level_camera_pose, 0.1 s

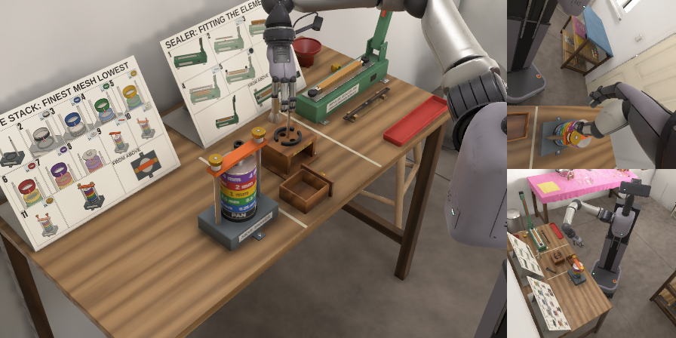R 70 735 1069, 0 100 0, 6 0 -100, 38, tips 12 14 104, 20 65 105, 5 65 105, -8 34 56. Base. Camera 1054, 0 65 76, 100 -1 0
R518684517500600500506500400038t500500500i500500500m500500500r500500500 B500500500

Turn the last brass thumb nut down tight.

R518683517500600500513500401038t500499500
